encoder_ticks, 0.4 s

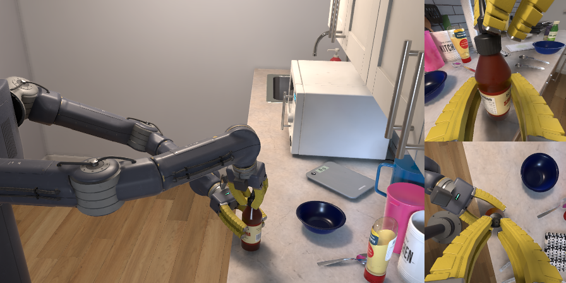R joints 91 10 -87 47 -105 87 -57, 809 -12 1083, 15 35 -92, 92 -38 1, 12. L joints 60 24 -73 74 -117 10 -4, 819 -6 987, 66 -72 -21, -73 -68 0, 56. Camera 769 -995 1750, -6 89 -44, 100 7 0
3087,2156,1053,2585,850,3042,1401,12,2735,2326,1215,2893,716,2158,1997,56

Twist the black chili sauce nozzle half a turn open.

3087,2155,1052,2584,849,3044,1399,40,2740,2327,1205,2893,728,2151,1994,90
